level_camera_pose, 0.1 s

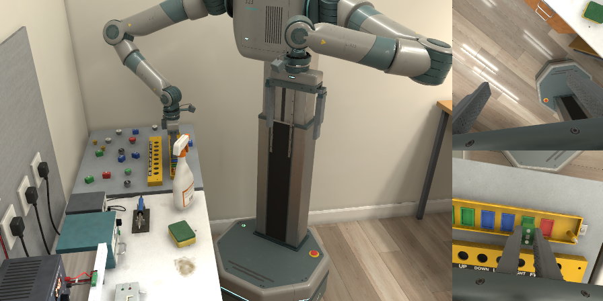R -227 881 1603, 0 100 -1, 14 -1 -99, 19. L 175 505 1057, 0 100 0, -83 0 55, 128. Base. Camera 948, -1 48 88, 100 1 0
R443720651500600499514499401019 L544626514500600500417500555128 B500500500

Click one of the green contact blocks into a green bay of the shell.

R443724651500600499514499401000
